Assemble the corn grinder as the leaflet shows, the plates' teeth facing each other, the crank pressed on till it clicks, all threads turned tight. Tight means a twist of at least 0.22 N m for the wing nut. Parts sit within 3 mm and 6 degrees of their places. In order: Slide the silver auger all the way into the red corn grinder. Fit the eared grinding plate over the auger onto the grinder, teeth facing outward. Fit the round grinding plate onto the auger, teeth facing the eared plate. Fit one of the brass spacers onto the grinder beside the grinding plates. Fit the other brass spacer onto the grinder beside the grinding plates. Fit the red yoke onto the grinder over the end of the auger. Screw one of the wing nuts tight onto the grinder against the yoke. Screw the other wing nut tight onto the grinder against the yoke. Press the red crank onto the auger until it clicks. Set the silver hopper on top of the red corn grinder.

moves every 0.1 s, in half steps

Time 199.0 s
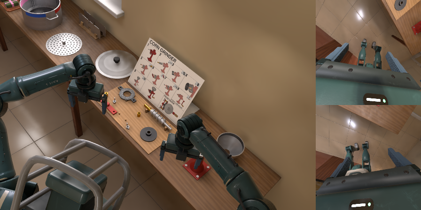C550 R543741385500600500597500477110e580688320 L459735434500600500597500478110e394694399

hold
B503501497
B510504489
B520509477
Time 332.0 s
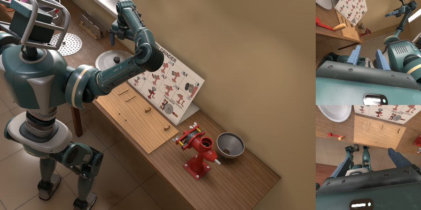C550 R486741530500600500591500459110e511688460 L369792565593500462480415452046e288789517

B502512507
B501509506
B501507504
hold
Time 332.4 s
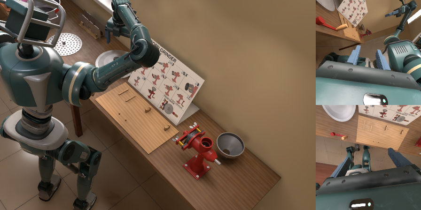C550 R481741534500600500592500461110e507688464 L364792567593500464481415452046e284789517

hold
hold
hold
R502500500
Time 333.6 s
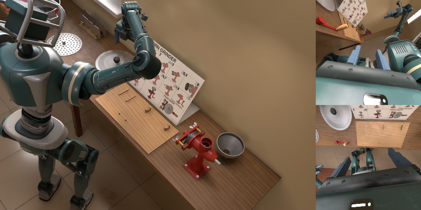C550 R492741529496600507582507443110e510694453 L364792567593500464481415452046e284789517

R541508476507526509500e513536454
R541514474508528513500e515544453
R537518476508528515500e515552453
R531524479509526517500e516558459
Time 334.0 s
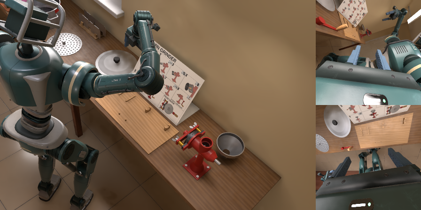C550 R500744524489598515567519428110e513704442 L364792567593500464481415452046e284789517

R526530482507526517500e517562465
R518534487507524519500e518568473
R509540495505520521500
R499542504504516524500e521576495
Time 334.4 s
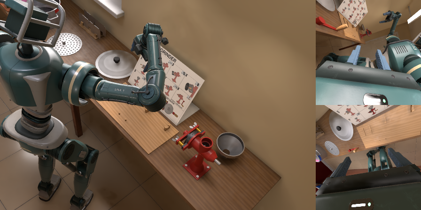C550 R504751521477595523550532419110e517719436 L364792567593500464481415452046e284789517

R488542512503512522500e521574507
R479544519501508522500e523576517
R468542527499504520500e523570531
R459538534499500518500e523564543
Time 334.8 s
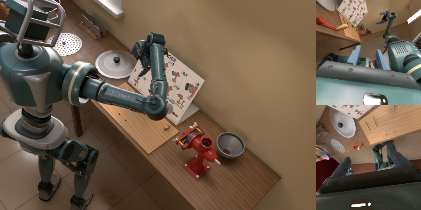C550 R499760526463589526538540417110e522735440 L364792567593500464481415452046e284789517

R451534538496496515500e520558554 Le500500502
R443528539496492513500e520546564
R433522542495488509500e517538576
R431520541494488503500e514524579
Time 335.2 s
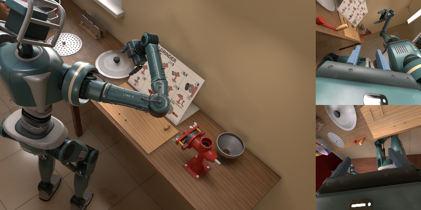C550 R487767534454586521539541418110e526746454 L364792567593500464481415452046e284789517

R435514536493488497500e510508579
R434512532493486495500e506496580
R437512527493486491500e503488576
R443512523492486487500e501478573
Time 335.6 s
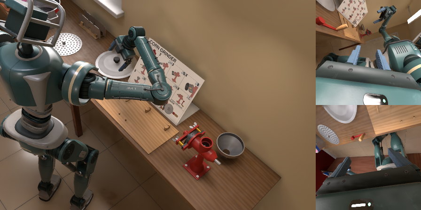C550 R473770542456589511549534420110e528745471 L364792567593500464481415452046e284789517

R448508518493488483500e495470574
R456508515495490481500e492464566 Le500496502
R465510509495490479500e488460558
R473510508495492479500e486456553
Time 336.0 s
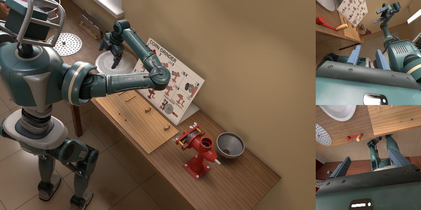C550 R463772545470595503560522423110e526738486 L364792567593500464481415452046e284789517

R479508505497494478500e484456545
R484506504499496478500e484458539
R490506503499496478500e483460535
R494506503497498480500e484462529
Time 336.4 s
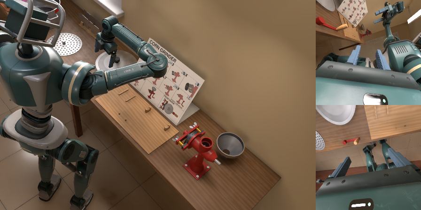C550 R460773546486599501566510425110e522729495 L364792567593500464481415452046e283789517

R498504502500500484500e483468523
R500502502500500486500e486470516
R500502500500498488500
R502502502501500492500e489482510
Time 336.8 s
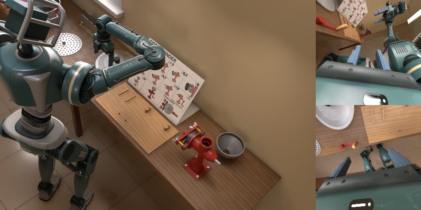C550 R459774546498600500567502426110e519723499 L364792567593500464481415452046e283789517

R502502502499500494500
hold
hold
R473526522500500500460
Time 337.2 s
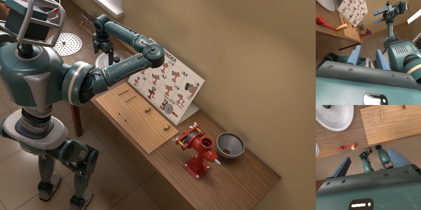C550 R460774547500600500567500425110e519721499 L364792567593500464481415452046e283789517

R448554544500500500460
R437566554500500500460
R436564556500500502460
R436562556500500502460e446522575
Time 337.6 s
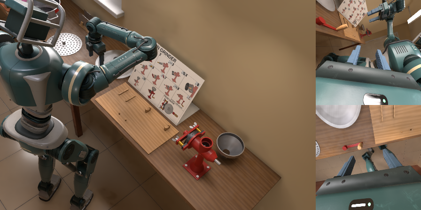C550 R447787557500600499567499426078e510725516 L364792567593500464481415452046e283789517

R436562556502500502468
R438564556502500500500
R437566554
R439568554
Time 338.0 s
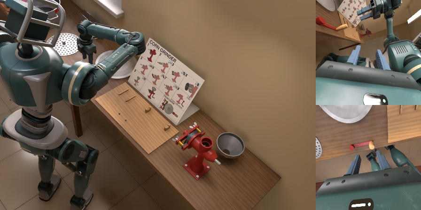C550 R434801569500600499567499426046e497732530 L364792567593500464481415452046e283789517

R441572551
R445576549
R448578546e434548534
R452580544e435546528
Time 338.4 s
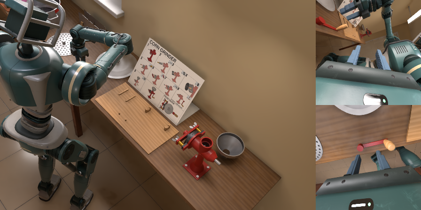C550 R422817579500600499567499426046e483742539 L364792567593500464481415452046e283788517

R459580536e438550521
R473560524e461540510
R490536512e482524503
R498518502e494512501
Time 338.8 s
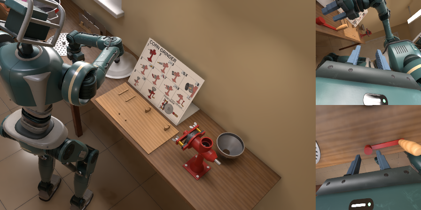C550 R416830585500600500567500426046e473751542 L364792567593500464481415452046e283788517

Re500502500
R500500500
hold
hold
hold
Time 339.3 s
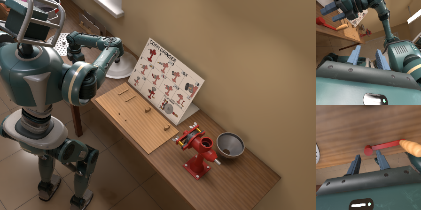C550 R416830585500600500567500426046e473751542 L364792567593500464481415452046e283789517

R496528499
R493554497
R495556497
R500542500
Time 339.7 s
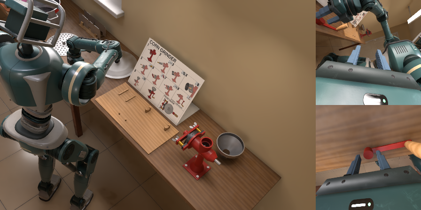C550 R415839584500600500567500426046e471756542 L364792567593500464481415452046e283789517

R500528500
R500516500
hold
R500502500
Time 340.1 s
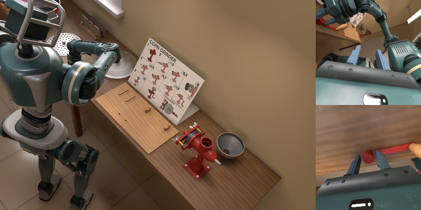C550 R415843584500600500567500426046e470759541 L364792567593500464481415452046e283789517

R500500500500500500460
R500500500500500500460
R500500500500500500460
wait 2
R500500500500500500460
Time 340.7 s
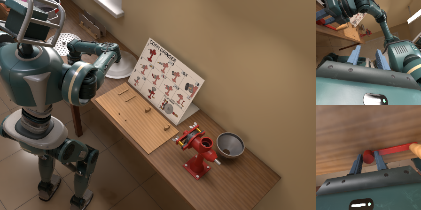C550 R415843584500600500567500426031e470759541 L364792567593500464481415452046e283789517

R500500500500500500465
hold
hold
hold
R505460495500496502500e517466504
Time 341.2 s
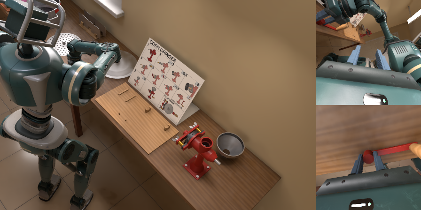C550 R415842584500600500567500426030e470759541 L364792567593500464481415452046e283789517

R515418490500492502500e536446501
R530398483500488500500e550434495
R539398476498484498500
R548400473498482498500
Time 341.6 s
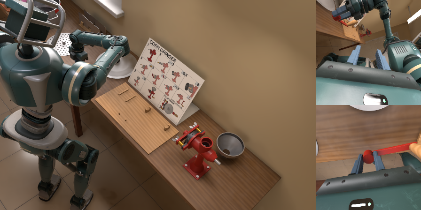C550 R421821580499600501574501433030e480746540 L364792567593500464481415452046e283789517

R552404468498482498500
R556408465498482498500
R558410465500480498500e561444459
R561412463500480500500e560446453
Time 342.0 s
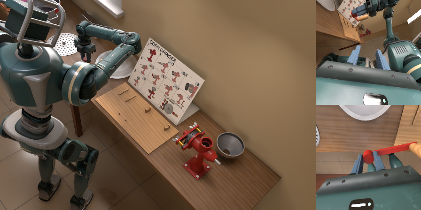C550 R434802573499600501583501444030e494734532 L364792567593500464481415452046e283789517

R563414460498482500500e557450447
R563414460498482498500
R563416460500482498500
R563416462500482498500
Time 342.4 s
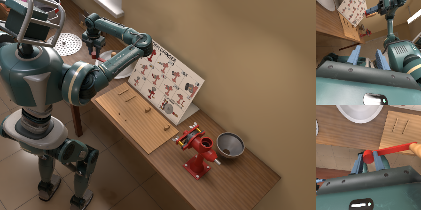C550 R447784564499600501590502456030e506725520 L364792567593499464481415452046e283789517

R558420465498482498500
R535448479498488498500
R513482492
hold
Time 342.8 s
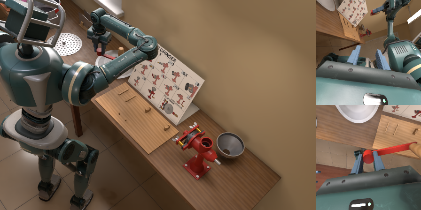C550 R453775560499600500592501462030e512722512 L364792567593500464481415452046e283789517

hold
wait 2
B500498499
B499495498
R502498500500500498500 B498493497
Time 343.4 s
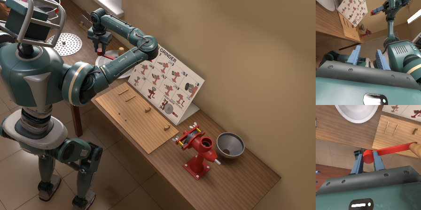C550 R454775560499600500592501462030e513722511 L365792566593499464481415452046e284789517

B498490496
B498488494
B497485493
B496483492
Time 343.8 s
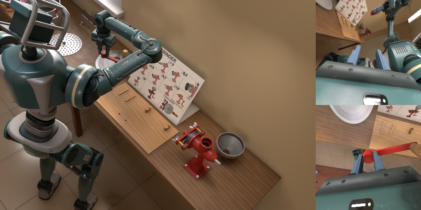C550 R460775556499600500592501460030e517722506 L371792564593500462480414452046e289789516

B496481491
B496479490
B495477490
B494475489
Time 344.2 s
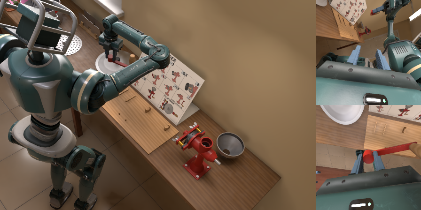C550 R470775549499600500590501457030e526722497 L381792559591500459479414453046e298789514

B494473487
B494471486
B494469486
B493468486
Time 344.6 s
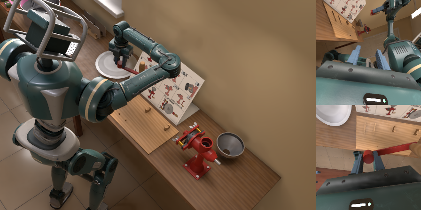C550 R483775538499600500589501454030e537722484 L395792552590500456477415454046e310789510

B492466485
B492465484
B492464483
B492463483
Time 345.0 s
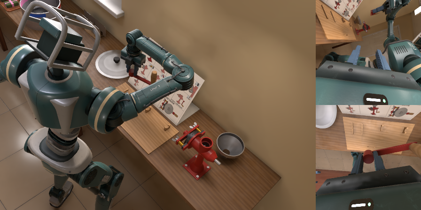C550 R498775525499600500586501450030e549722468 L411792543587500451474415455046e324789505

B492462483
B492461482
B491461482
B491460482
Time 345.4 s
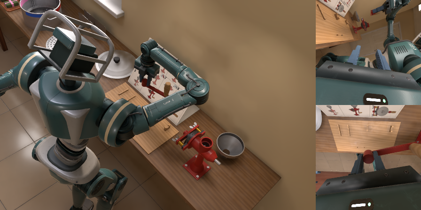C550 R515775509499600500584501445030e563722450 L428792532585500447472414456046e340789499

B491460482
B491460481
B491460481
B492461482
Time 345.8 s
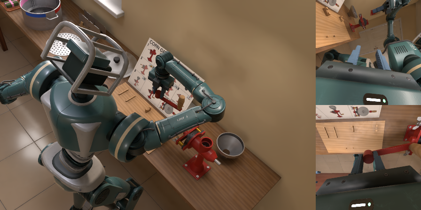C550 R531775491499600500580501440030e575722430 L446792519582500442470415458046e355789491

B492461482
B491461482
B491461482
B492462483
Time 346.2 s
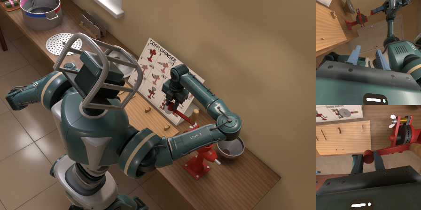C550 R545775474499600500577501436030e587722410 L462792506578500438467415460046e370789483

B492463483
R500498500 B492465484
B493466484
B493467485
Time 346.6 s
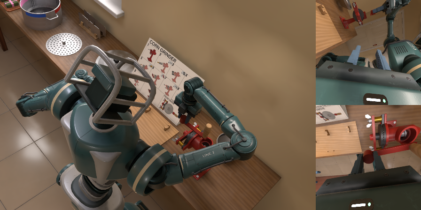C550 R558775457499600500574501432030e596722391 L476792494575500434465415461046e384789475

R500498502498500498500 B493468486
R500498500 B493470486
B494472487
B495474488
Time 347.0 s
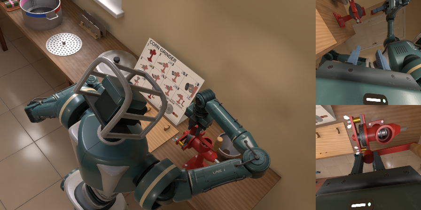C550 R568775442500600500571500429030e603722375 L488792482572500431464415463046e394789468

B495476489
B495478490
B496480491
B496482492
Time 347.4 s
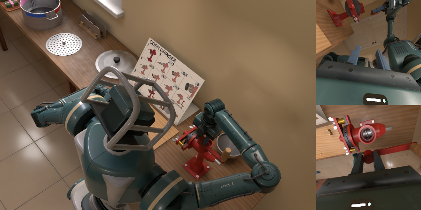C550 R575775431500600500568500427030e608722363 L496792473570500429463415464046e402789462

B497484492
B497487494
B498489495
B498491496
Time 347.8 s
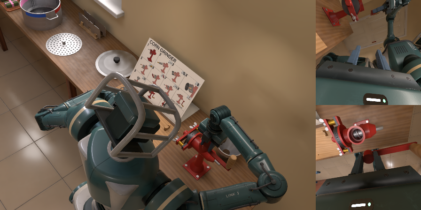C550 R579775424500600500567500426030e611722355 L501792468569500427462415465046e407789458

B499494497
B499497499
hold
hold
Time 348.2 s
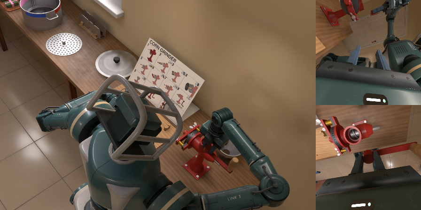C550 R580775422500600500567500425030e611722353 L502792467568500427462415465046e408789457

hold
hold
R511504494511500508500
R525512490523500519500
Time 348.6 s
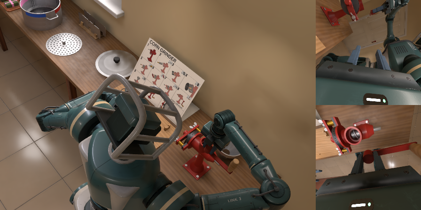C550 R581776422495600506567508426030e612723350 L502792467568499427462415465046e408789457

R530518487526500524500
R530518487526500524500
R527516488526502522500
R527516488526502522500
